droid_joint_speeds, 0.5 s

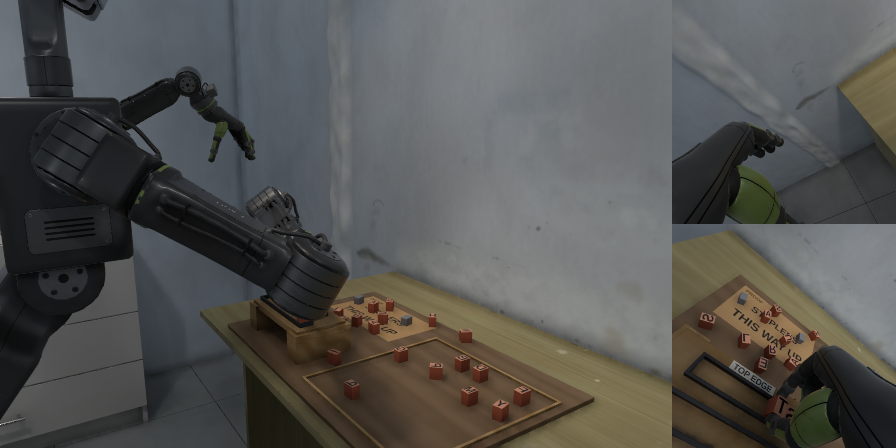R joints 54 31 -73 118 26 -92 76, 442 -69 100, -2 0 -100, 100 -1 -2, 8, tips 16 30 125, 16 62 125, 6 45 63, -10 43 56, -22 41 51. L joints 84 79 -56 106 78 -85 29, 461 420 354, -1 0 -100, -100 -9 1, 96, tips 15 12 123, 21 -106 124, 4 -106 125, -13 -107 122, -28 -104 102. Torso joints 407. Base. Camera -33 -952 462, 50 84 -20, 86 -52 -1

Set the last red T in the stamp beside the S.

[-0.07, 0.05, -0.08, 0.10, -0.26, 0.04, 0.09, 1.00, 0.000, 0.000, 0.000, 0.000, 0.000, 0.000, 0.000, 0.000, 0.000, 0.000, 0.000, 0.000, 0.000, 0.000, 0.000, 0.00, 0.00, 0.00, 0.00, 0.00, 0.00, 0.00, 0.00, 0.000, 0.000, 0.000, 0.000, 0.000, 0.000, 0.000, 0.000, 0.000, 0.000, 0.000, 0.000, 0.000, 0.000, 0.000, 0.000, 0.000, 0.000, 0.000]
